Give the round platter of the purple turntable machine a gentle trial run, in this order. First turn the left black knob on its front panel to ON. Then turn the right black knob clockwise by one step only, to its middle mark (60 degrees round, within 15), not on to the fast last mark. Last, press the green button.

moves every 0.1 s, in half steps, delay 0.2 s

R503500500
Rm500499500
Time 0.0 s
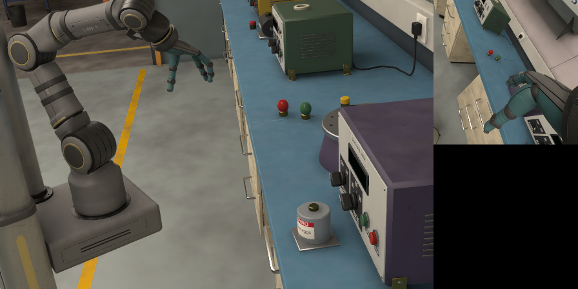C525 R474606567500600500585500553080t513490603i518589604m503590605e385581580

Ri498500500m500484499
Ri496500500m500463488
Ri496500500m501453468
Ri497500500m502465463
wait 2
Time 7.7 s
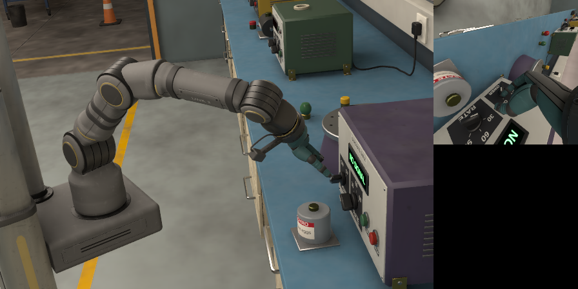C525 R541638502565568465508539592009t513523604i513555605m505537562e443590534

R513522473452500500500
R520528475452500497500
R527528479452500497500
R527526482452500497500
R523520486460500497500
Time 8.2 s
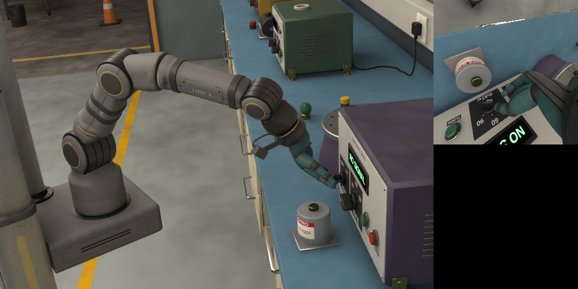C525 R543641496565553446508566575009t513523604i513555605m505537562e443589538

R516512490476500498500
R509502492
R504494493
R503490494506500500500
R501488493517500500500
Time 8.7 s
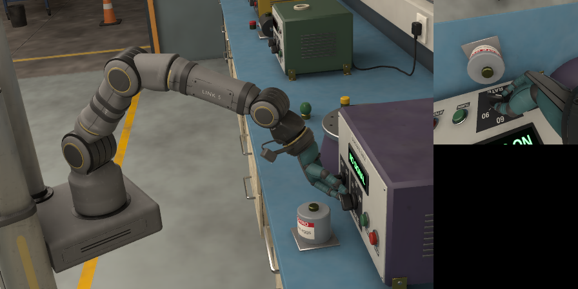C525 R547645492566538435509582556009t513523604i513555605m505537562e446589541

R501486490527500502500
R500486489533500502500
R501486487535500502500i501496499
R501486487535500502500i501495499
R501488487535500502500i501494499
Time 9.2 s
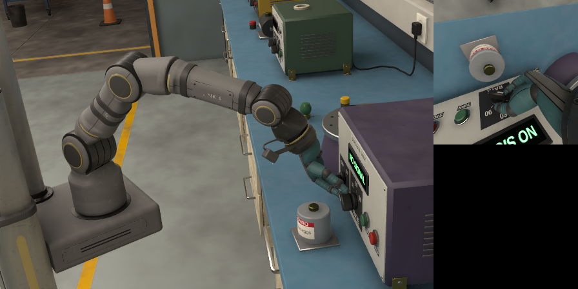C525 R547643491566548441508573568011t513523604i512559606m505537562e447593536

R500488486535500502500
R500492489530500502500
Ri500495499
R499498499508500500500
R500498500
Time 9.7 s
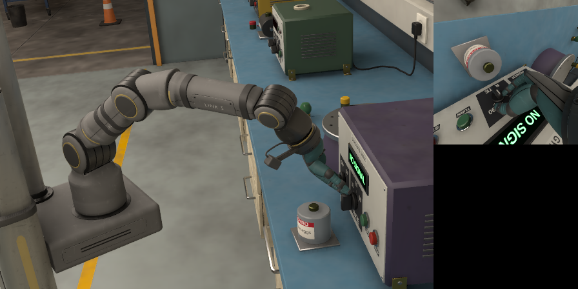C525 R547641489565560454507556583010t513523604i513556605m505537562e450599530

hold
hold
R496496507
R489494511497500500500i500496499
R477486514484500499500i500496499
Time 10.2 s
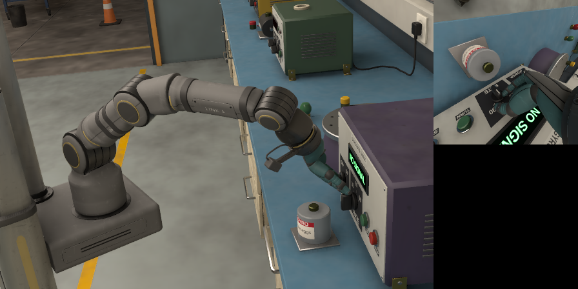C525 R547641489565562456507553585010t513523604i513555605m505537562e451601529

R469480508472500500500
R469478486462500498500i500502500
R478482457456500498500i500503501
R490500428456500498500i500503501
R503514415456500498500
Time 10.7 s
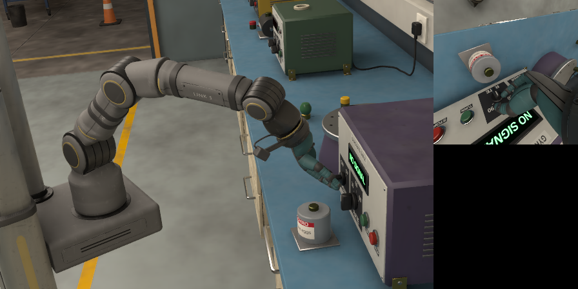C525 R542637488565553446508565575008t513523604i513552605m505537562e445592533

R516526417456500498500
R523528429458500497500
R528524452470500498500
R530514473
R530506487
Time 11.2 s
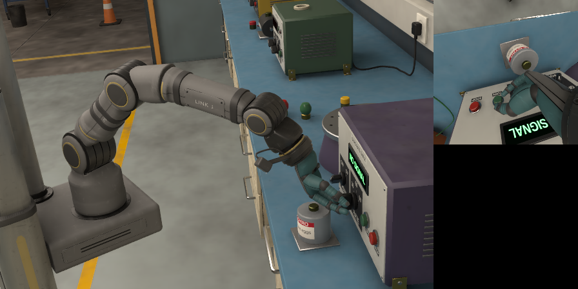C525 R545641471566532432509586550009t513523604i513555605m505537562e448595533

R531504497497500500500
hold
hold
Ri499502500
hold
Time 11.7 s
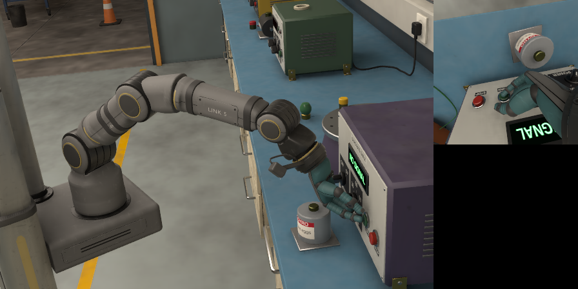C525 R549642469566530431509588547009t513523604i513554605m505537562e452600532

hold
R490496501
R472492503t500497500i499506500
R443478508t500491500i499513500
R419462515t500486500i499517500
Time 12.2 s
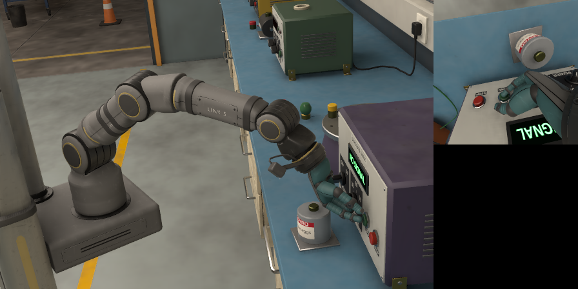C525 R548641469566530431509588547010t513523604i513556605m505537562e451598532

R402442524t500483500i500516500
R399434529t500482500i500515500
R412440531t500482499i501513500
R435454528t500484498i501513498
R462472518
